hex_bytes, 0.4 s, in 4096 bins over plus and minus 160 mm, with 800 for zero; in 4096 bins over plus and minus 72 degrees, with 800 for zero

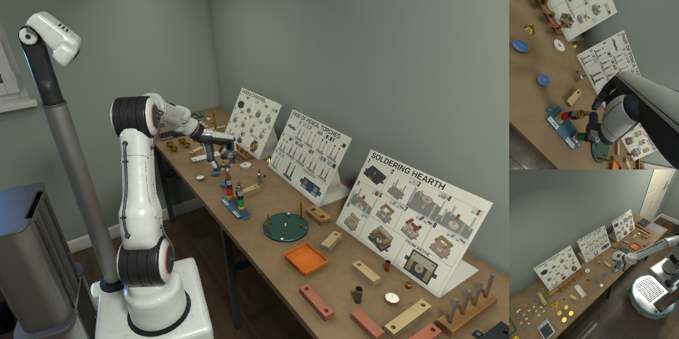R -151 670 1253, 27 93 -25, 74 -3 68, 0, tips 24 52 155, 26 78 157, 9 64 88, -15 61 79, -32 59 72. Base. Camera 827, -3 48 88, 100 7 0

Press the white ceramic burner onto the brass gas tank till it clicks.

7818146D7800800800FC27F97818247F387282E800800800800800800800800800800800800
